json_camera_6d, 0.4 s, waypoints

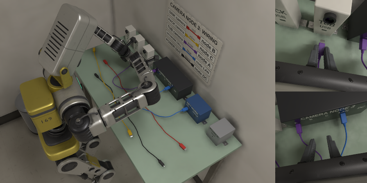R 77 -83 1516, 40 38 84, 51 67 -54, 30. L -8 -190 1656, 50 28 82, 51 67 -54, 15. Base. Camera 1222, 1 -63 -78
{"right": {"position": [0.077, -0.083, 1.516], "rotation": [0.762, -0.644, -0.073, 0.511, 0.667, -0.542], "gripper": 0.030}, "left": {"position": [-0.008, -0.190, 1.656], "rotation": [0.702, -0.688, -0.186, 0.511, 0.668, -0.541], "gripper": 0.015}, "base": [0.000, 0.000, 0.000]}

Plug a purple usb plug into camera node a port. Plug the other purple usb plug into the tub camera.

{"right": {"position": [0.077, -0.083, 1.517], "rotation": [0.762, -0.644, -0.073, 0.511, 0.667, -0.542], "gripper": 0.030}, "left": {"position": [0.008, -0.198, 1.663], "rotation": [0.697, -0.691, -0.191, 0.511, 0.665, -0.544], "gripper": 0.000}, "base": [0.000, 0.000, 0.000]}
